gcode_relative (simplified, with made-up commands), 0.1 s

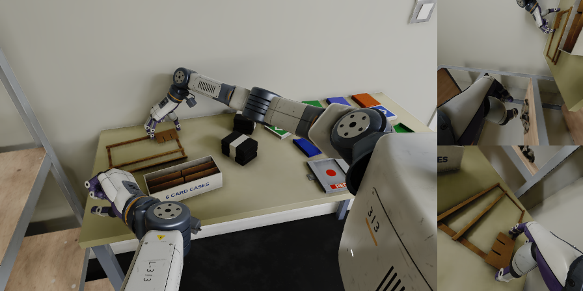R 547 -704 25, 4 -11 -99, 92 38 0, 90, tips 15 -5 124, 24 99 125, 7 99 125, -10 41 66, -22 39 59. L 591 -203 218, 84 -13 -53, -15 89 -44, 7, tips 15 -31 125, 15 -62 125, 7 -44 74, -10 -40 66, -21 -39 60. Base. Camera 334 189 671, 1 -78 -63, -100 1 -3

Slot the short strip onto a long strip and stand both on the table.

T1 G91 G1 X0.4 Y0.2 Z-0.7 A0.0 B0.0 C0.0 S89.2
T2 G91 G1 X0.0 Y0.0 Z0.0 A0.0 B0.0 C0.0 S7.4
